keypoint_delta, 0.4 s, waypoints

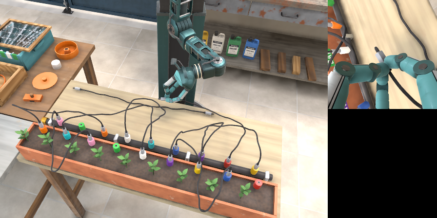R 12 872 770, -65 73 -22, 73 68 7, 1, tips 0 2 142, 10 6 151, -10 6 151. Base. Camera 982, 0 78 63, 100 0 0

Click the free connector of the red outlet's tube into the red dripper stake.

R576454452506496454596536456t500520482i457475449m542475449 B500500500
